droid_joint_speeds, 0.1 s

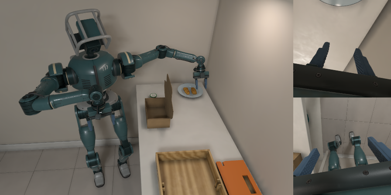R joints 99 23 -85 101 -80 96 -101, 414 -41 1071, 0 0 -100, 0 -100 0, 110. L joints 88 115 -100 60 -60 72 -81, 173 761 960, 41 -7 -91, 32 94 7, 56. Torso joints 419. Base. Camera 1216 -110 1825, -74 30 -60, 37 93 0

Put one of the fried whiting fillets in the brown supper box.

[0.03, 0.00, 0.02, -0.01, 0.03, 0.02, 0.00, 0.00, -0.09, 0.00, -0.21, -0.16, -0.43, 0.04, -0.18, 0.49, -0.015, 0.000, 0.000, 0.00]
